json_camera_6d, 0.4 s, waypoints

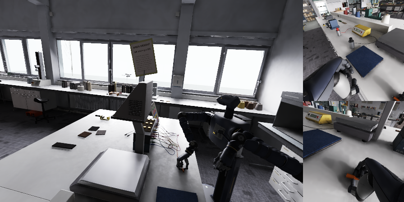R 246 552 1002, -4 97 -23, -100 -5 -7, 2, tips 18 33 107, 18 58 108, 7 43 74, -10 40 66, -21 39 59. L 376 391 763, -44 75 50, 45 -29 84, 7, tips 17 -31 106, 18 -63 108, 6 -43 74, -10 -40 66, -21 -39 60. Base. Camera 761, 7 -97 -25
{"right": {"position": [0.246, 0.552, 1.002], "rotation": [0.084, -0.230, -0.970, -0.996, -0.055, -0.073], "gripper": 0.002, "thumb": [0.018, 0.033, 0.107], "index": [0.018, 0.058, 0.108], "middle": [0.007, 0.043, 0.074], "ring": [-0.010, 0.040, 0.066], "little": [-0.021, 0.039, 0.059]}, "left": {"position": [0.376, 0.391, 0.763], "rotation": [-0.776, -0.593, 0.214, 0.455, -0.291, 0.841], "gripper": 0.007, "thumb": [0.017, -0.031, 0.106], "index": [0.018, -0.063, 0.108], "middle": [0.006, -0.043, 0.074], "ring": [-0.010, -0.040, 0.066], "little": [-0.021, -0.039, 0.060]}, "base": [0.000, 0.000, 0.000]}

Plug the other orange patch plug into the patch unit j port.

{"right": {"position": [0.247, 0.541, 0.999], "rotation": [0.084, -0.230, -0.970, -0.996, -0.054, -0.073], "gripper": 0.000, "thumb": [0.019, 0.038, 0.104], "index": [0.019, 0.052, 0.105], "middle": [0.007, 0.043, 0.071], "ring": [-0.010, 0.040, 0.063], "little": [-0.020, 0.039, 0.056]}, "left": {"position": [0.376, 0.391, 0.764], "rotation": [-0.776, -0.593, 0.215, 0.455, -0.291, 0.841], "gripper": 0.007, "thumb": [0.017, -0.031, 0.106], "index": [0.017, -0.063, 0.108], "middle": [0.006, -0.043, 0.074], "ring": [-0.010, -0.041, 0.066], "little": [-0.021, -0.039, 0.060]}, "base": [0.000, 0.000, 0.000]}
